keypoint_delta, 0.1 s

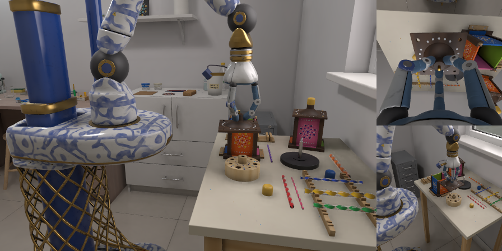R 140 189 731, 1 100 0, 63 0 78, 18, tips 0 -17 146, 15 8 146, -14 8 146. Base. Camera 363, 0 28 96, 100 2 0

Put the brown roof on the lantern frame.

R524489558510501515492500491t500516492i479487487m520489488 B500500500
